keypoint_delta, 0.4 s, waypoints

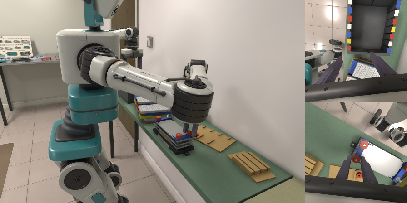R 162 414 719, -1 100 0, -71 0 70, 31. L -117 323 1230, 0 100 0, 77 0 64, 91. Base. Camera 500, 1 37 93, 100 -2 0

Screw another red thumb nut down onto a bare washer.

R500500500501501521499501478 L499500501500501498499500498 B500500500
